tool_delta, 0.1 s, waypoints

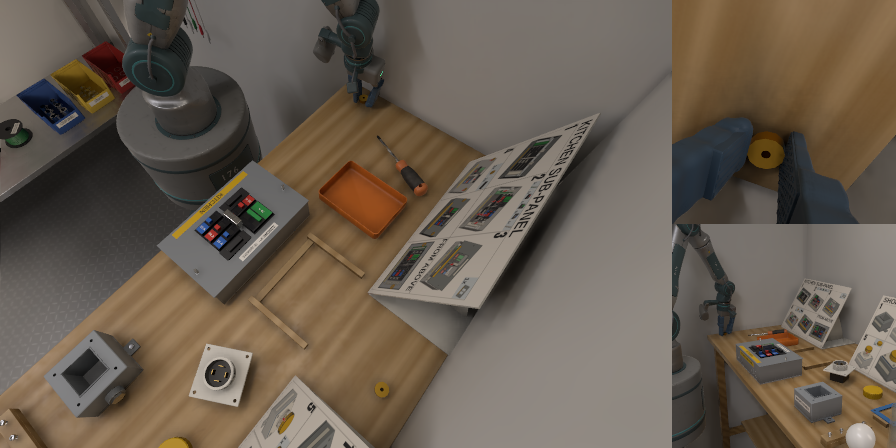R 60 699 742, 7 98 20, -87 -4 50, 24. Base. Camera 713, 0 89 45, 100 1 0

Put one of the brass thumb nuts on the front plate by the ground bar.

R486503432500500500488 B501500500
